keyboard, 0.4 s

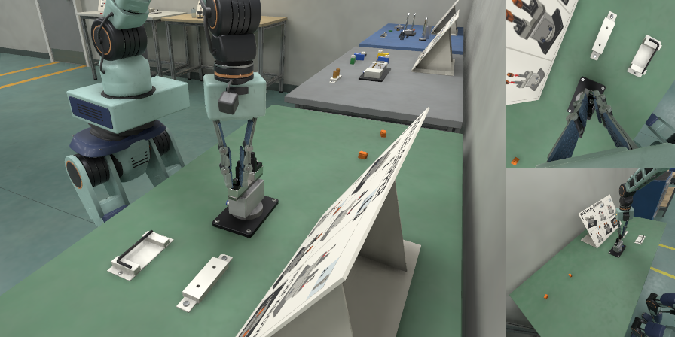R -33 333 587, -1 100 0, -98 -1 -20, 15. Base. Camera 455, 0 48 88, 100 0 0

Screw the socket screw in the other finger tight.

> a6 w1 e47 x8
